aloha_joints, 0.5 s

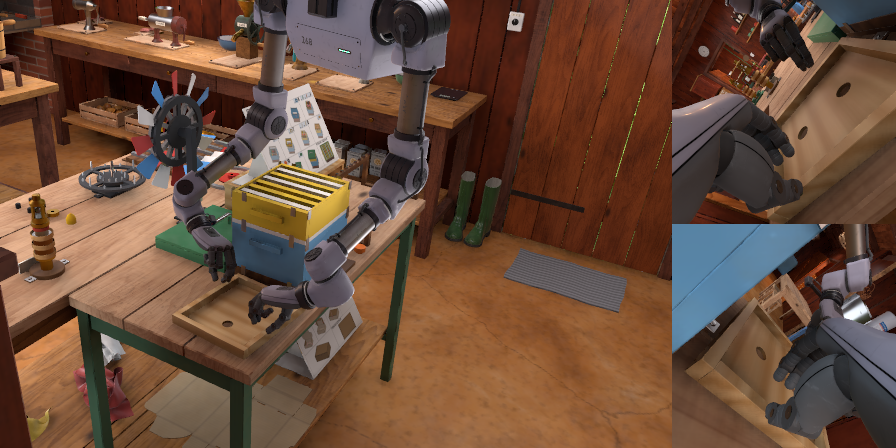R joints -5 4 71 66 -74 -128, 301 -121 55, 24 35 -91, -17 93 32, 24, tips 15 27 124, 22 66 125, 5 66 125, -11 40 66, -27 37 59. L joints -7 1 74 66 -56 -117, 350 107 56, 34 -24 -91, -17 93 -31, 24, tips 15 -27 125, 22 -67 126, 5 -66 125, -11 -40 66, -27 -38 60. Torso joints 788. Base. Camera 1176 1013 962, -68 -58 -46, -68 73 8
[-0.118, 0.015, 1.287, 1.158, -0.985, -2.046, 0.26, 0.015, -0.027, 0.125, 0.022, -0.067, 0.126, 0.005, -0.066, 0.125, -0.011, -0.040, 0.066, -0.027, -0.038, 0.060, -0.091, 0.071, 1.246, 1.149, -1.291, -2.229, 0.25, 0.015, 0.027, 0.124, 0.022, 0.066, 0.125, 0.005, 0.066, 0.125, -0.011, 0.040, 0.066, -0.027, 0.037, 0.059, 0.788, 0.000, 0.000, 0.000]

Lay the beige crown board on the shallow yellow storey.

[-0.049, 0.020, 1.108, 1.234, -0.948, -2.171, 0.26, 0.015, -0.027, 0.125, 0.023, -0.066, 0.126, 0.005, -0.066, 0.125, -0.011, -0.040, 0.066, -0.027, -0.038, 0.060, -0.016, 0.070, 1.053, 1.180, -1.249, -2.343, 0.25, 0.015, 0.027, 0.124, 0.022, 0.066, 0.125, 0.005, 0.066, 0.125, -0.011, 0.040, 0.065, -0.027, 0.037, 0.059, 0.788, 0.000, 0.000, 0.000]
